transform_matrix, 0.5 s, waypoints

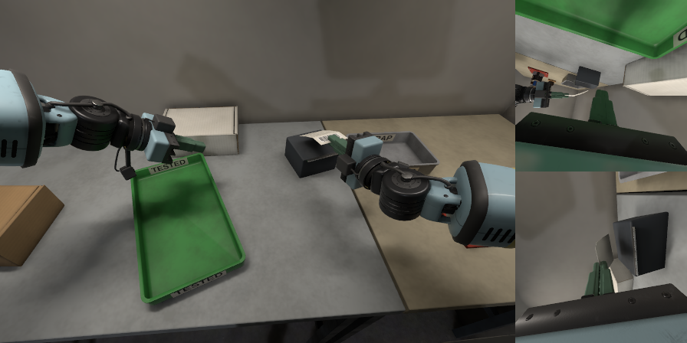R 604 -231 146, 96 24 -17, -16 -5 -99, 0. L 603 94 152, 34 -74 -58, 91 42 1, 0. Base. Head -5 46. Camera 177 -7 499, 69 -6 -72, -9 -100 0
right matrix: 0.247 -0.163 0.955 0.604 -0.969 -0.048 0.243 -0.231 0.007 -0.985 -0.170 0.146; gripper: 0.000
left matrix: -0.238 0.908 0.343 0.603 0.530 0.418 -0.738 0.094 -0.813 0.006 -0.582 0.152; gripper: 0.000
base: 0.000 0.000 0.000
head: -0.088 0.804

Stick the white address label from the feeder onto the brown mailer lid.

right matrix: 0.247 -0.163 0.955 0.604 -0.969 -0.049 0.242 -0.231 0.007 -0.985 -0.170 0.168
left matrix: -0.238 0.908 0.344 0.603 0.531 0.418 -0.737 0.094 -0.813 0.007 -0.582 0.152
